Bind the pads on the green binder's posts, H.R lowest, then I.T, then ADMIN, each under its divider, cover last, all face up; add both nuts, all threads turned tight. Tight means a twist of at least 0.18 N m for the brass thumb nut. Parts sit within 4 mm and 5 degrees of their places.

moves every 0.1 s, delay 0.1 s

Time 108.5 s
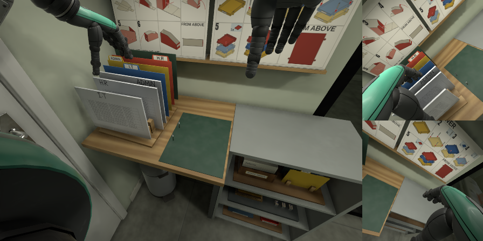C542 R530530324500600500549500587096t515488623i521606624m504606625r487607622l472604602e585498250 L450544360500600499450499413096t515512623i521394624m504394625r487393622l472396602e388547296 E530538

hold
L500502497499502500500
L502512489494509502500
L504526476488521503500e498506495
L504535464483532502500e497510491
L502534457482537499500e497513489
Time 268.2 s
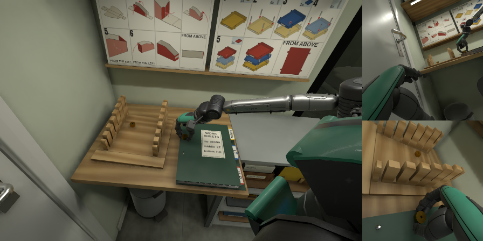C540 R507624372500600500425500566023t515525625i524562625m506563625r490540566l478539560e592540317 L431645236527559576518574436096t515512623i521394624m504394625r487393622l472396602e470586143 E462536

Rt502519495i499492498m500494498r500500497l501500497
R500499500500501500500t502524492i498489496m500492496
R500500500500511500500t502522493r500500497l501500497
R500500500500525500500t502523493i498487496m499493497r500500497l501500497
R500499500500534500500r500500497
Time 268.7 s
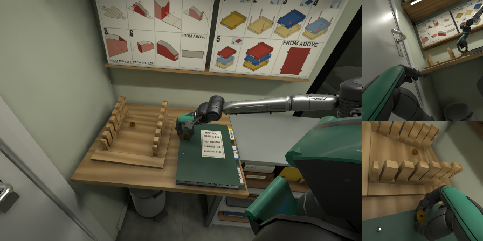C540 R507624371500600499436501577017t513529624i523561625m506560623r490540562l479539556e591540317 L430645236527559576518574436096t515512623i521394624m504394625r487393622l472396602e470586143 E462536

R500499501500541500500t505522493r500500497l500500498
R500499501500550500500r500500497l500500498
R500499501501557500500
R500499500501559499500r500501498l500501498e458502528
R499499500500559499500
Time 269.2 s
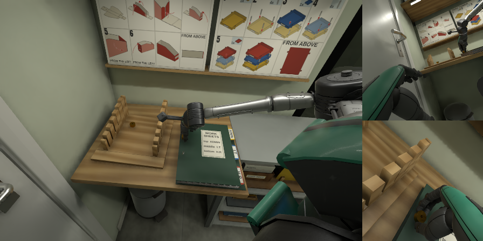C540 R507624371499600500508500600016t513529624i524560625m506559624r491540558l479539553e584542323 L430645236527559576518574436096t515512623i521394624m504394625r487393622l472396602e470586143 E462536

R499499500499560499500
R499499500499560500500t507523492r499501499l500501499e451504519
R499499500499560499500
R499499500499559499500
R499499499499559500500t507522493i498487495r500501499l500501500
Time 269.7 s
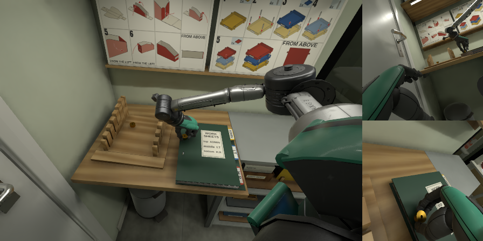C540 R508625372500600501594500534016t513529624i524561626m505560624r490541557l478541551e557545335 L430645236527559576518574436096t515512623i521394624m504394625r487393622l472396602e470586143 E462536

R498499499499560500500
R498499499499560500500
R498499499499559501500
R498499500499559501500t507520494r500501499
R499499500499560501500
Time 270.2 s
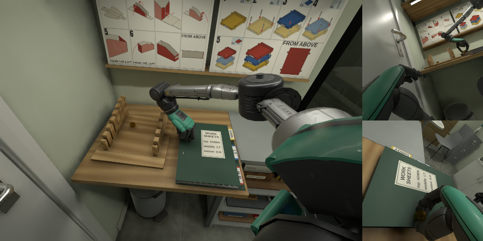C540 R507625371501600501583500444016t514530624i525561626m505560624r490542556l478542551e547550335 L430645236527559576518574436096t515512623i521394624m504394625r487393622l472396602e470586143 E462536

R499499500499560501500
R499499500500559501500e515502499
R499499501500559501500t505519494i496486495m500495498
R499498501500560502500
R500499500500560502500
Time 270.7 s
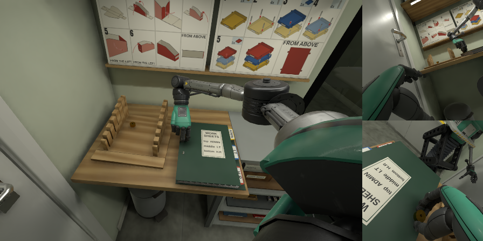C540 R507624371502600500494501400016t516529624i524561626m505559624r490543556l478542551e550553334 L431645236527559576518574436096t515512623i521394624m504394625r487393622l472396602e470586143 E462536

R500499500500560502500
R500498500500560502500t504521493i498485494
R500498500500560502500
R500499500500560501500
R500499500500557501500
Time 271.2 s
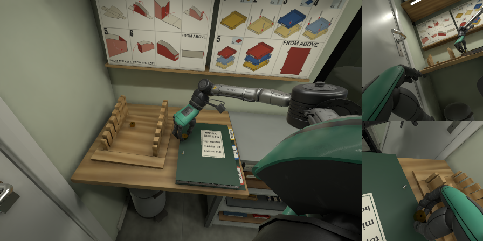C540 R507625372501600500410501456016t515529624i524561625m505559624r490543556l478542551e575550327 L431645235527559576518574436096t515512623i521394624m504394625r487393622l472396602e470586143 E462536

R500499500500550501500
R500499500500545501500t504520494i497486495
R500499499500532501500t502509498i499494498m500498499
R499498499501516502500t500499500i500501500m500501500
R499499499500493501500
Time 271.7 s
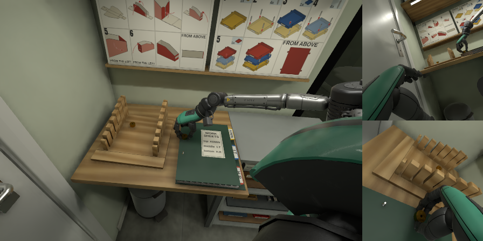C540 R507624372500600500404500529018t514528625i524562625m505560624r490543556l478542551e590543318 L430645236527559576518574436096t515512623i521394624m504394625r487393622l472396602e470586143 E462536

R499499499500473500500t501499500i500502500m500502500
R499499499500461500500t501499500i500502500m500502500
R499499499500452501500t500497500i500504500m500504500
R499499500500445501500t500495500i500506500m500507501r500498504l501498502
R499499500500441501500m501506501r500499503l500499503
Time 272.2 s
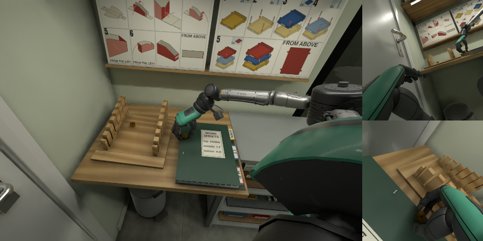C540 R507624371500600500404500471025t515524625i524566626m505564624r490543556l478542551e584548322 L430645236527559576518574436096t515512623i521394624m504394625r487393622l472396602e470586143 E462536

R500499500500440500500t500499500m501504501r500498506l500498506
R500499500501440499500t500501500r500499504e445507520
R500500500501441499500t500502500m500501500l500500503
R500499500501441499500r500500502l501500502
R501500500500441499500r500500502
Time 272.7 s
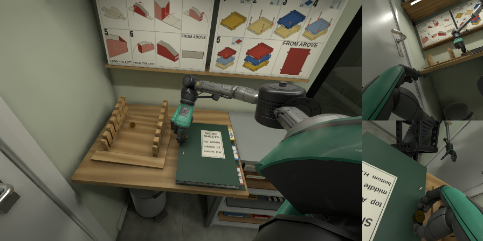C540 R507625371499600500477500403031t515523625i524570625m506569625r490540562l478540557e559554332 L430645236527559576518574436096t515512623i521394624m504394625r487393622l472396602e470586143 E462536

R501500501501440499500r500500502
R501500501501440498500r500500502l500500501
R501500500502441498500r500500502
R501500501502441499500
R502500501501441499500
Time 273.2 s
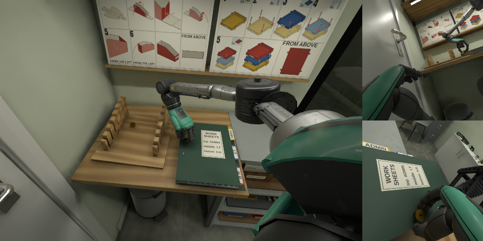C540 R507624371499600500580500440031t515524625i524570625m506570625r490540566l478539559e546552335 L431645236527559576518574436096t515512623i521394624m504394625r487393622l472396602e470586143 E462536

R501500501501441499500
R500500500501441500500e522485500
R501500500500441500500
R501499500500441500500
R501500501500441500500
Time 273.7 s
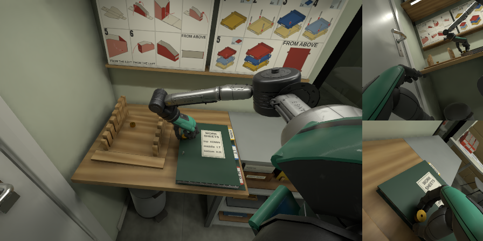C540 R507624372500600500592500539031t515524625i524570625m506570625r490540566l478539559e558545334 L431645236527559576518574436096t515512623i521394624m504394625r487393622l472396602e470586143 E462536

R500500501500441500500
R500500500501441500500
R500499500501441500500
R500500500500442500500
R500500501500442500500
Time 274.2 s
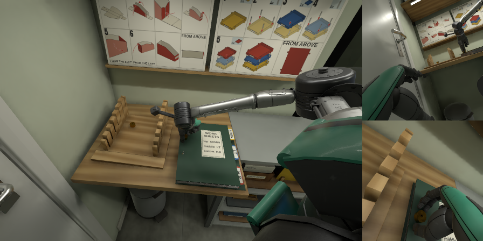C540 R507624372500600500522500598031t515524625i524570625m506570625r490540566l478539559e576542328 L430645236527559576518574436096t515512623i521394624m504394625r487393622l472396602e470586143 E462536

R500500501500443501500
R500499502501462501500
R500499502501484501500
hold
hold
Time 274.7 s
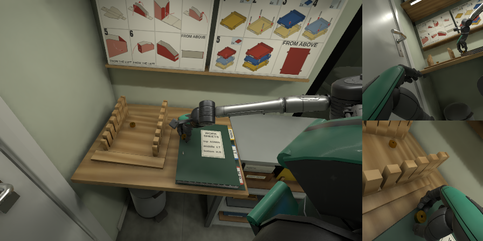C540 R507624372500600500458500591031t515524625i524570625m506570625r490540566l478539559e589541318 L430645236527559576518574436096t515512623i521394624m504394625r487393622l472396602e470586143 E462536

R501499501
hold
Rt500502500i500499500
R500501501t501509498i499496499m500497499r500500499l500500499
Rt500505500i500495500m500496500r499500500l501500500
